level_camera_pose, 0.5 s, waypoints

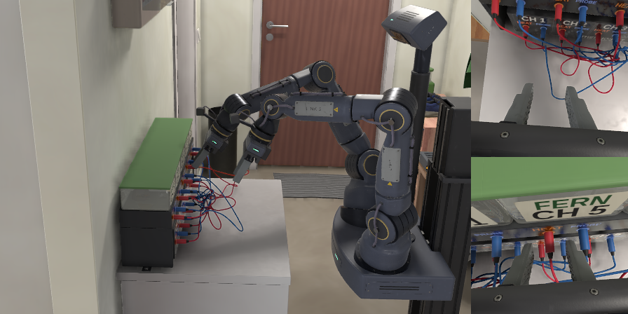R -114 703 1804, -57 82 2, 4 0 100, 40. L 16 643 1552, -45 89 2, 3 0 100, 40. Base. Camera 858, 1 36 93, 100 -1 0
R471676701443582502504500600040 L504661638455589502503500600040 B500500500

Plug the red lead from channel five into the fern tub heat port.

R492661701443582502504500600040 L504660638454589501503500600040
